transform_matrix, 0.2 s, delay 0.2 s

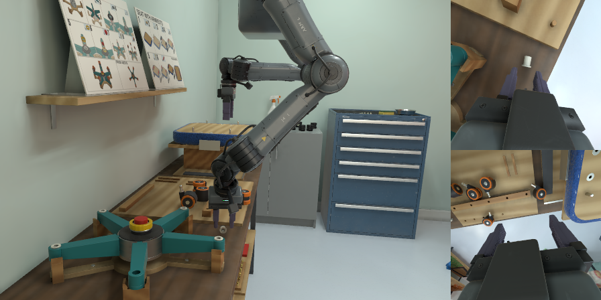R 170 -330 312, 0 0 -100, 0 -100 0, 94. L 104 197 45, 7 -36 -93, -98 -20 0, 36. Base. Camera -43 1246 474, 14 -97 -19, -99 -14 3
right matrix: 1.000 0.000 0.000 0.170 0.000 -1.000 0.000 -0.330 0.000 0.000 -1.000 0.312; gripper: 0.094
left matrix: 0.185 -0.980 0.074 0.104 -0.911 -0.199 -0.361 0.197 0.368 -0.001 -0.930 0.045; gripper: 0.036
base: 0.000 0.000 0.000

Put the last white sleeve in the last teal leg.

right matrix: 1.000 0.000 0.000 0.170 0.000 -1.000 0.001 -0.330 0.000 -0.001 -1.000 0.312
left matrix: 0.182 -0.981 0.073 0.104 -0.910 -0.196 -0.366 0.195 0.373 0.000 -0.928 0.041
